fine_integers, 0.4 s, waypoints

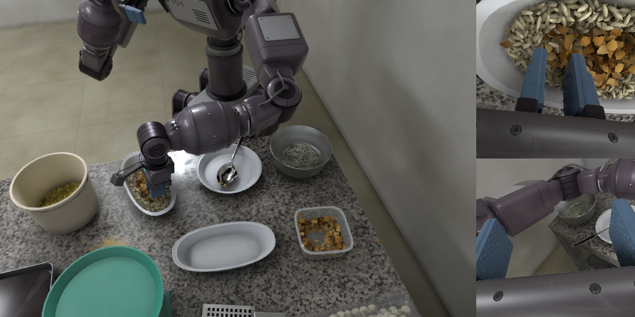R 474 98 1191, -2 100 -6, 97 0 -22, 94. L 772 290 850, 15 -8 -98, -46 -89 0, 20. Camera 1116 799 1594, -55 -38 -74, -55 84 -2
47423,9820,119129,-13480,-10909,-10015,9400,77239,29007,85045,29979,-7308,2649,1953

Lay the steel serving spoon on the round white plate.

47419,9812,119132,-13485,-10905,-10022,9400,76997,29389,88556,30086,-7062,2749,2253
